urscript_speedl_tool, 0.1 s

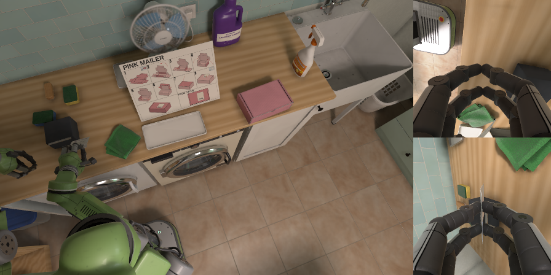R -501 944 314, -25 61 75, 20 79 -58, 0, tips 18 -6 146, 18 5 147, -18 5 146, -18 -7 146. L -684 962 248, 14 99 8, -50 0 87, 0, tips 19 5 146, 18 -8 146, -18 -5 146, -18 8 146. Base. Camera 2021, 2 93 36, 100 -2 0

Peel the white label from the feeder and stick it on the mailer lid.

speedl(in_tool([0.000, 0.000, 0.000, 0.00, 0.00, 0.00]), a=5) # right
rq_move(255) # right
set_thumb([0.000, 0.000, 0.000]) # right
set_index([0.000, 0.000, 0.000]) # right
set_middle([0.000, 0.000, 0.000]) # right
set_ring([0.000, 0.000, 0.000]) # right
speedl(in_tool([0.000, 0.000, 0.000, 0.00, 0.00, 0.00]), a=5) # left
rq_move(255) # left
set_thumb([0.000, 0.000, 0.000]) # left
set_index([0.000, 0.000, 0.000]) # left
set_middle([0.000, 0.000, 0.000]) # left
set_ring([0.000, 0.000, 0.000]) # left
set_base([-0.013, -0.161, 0.02])
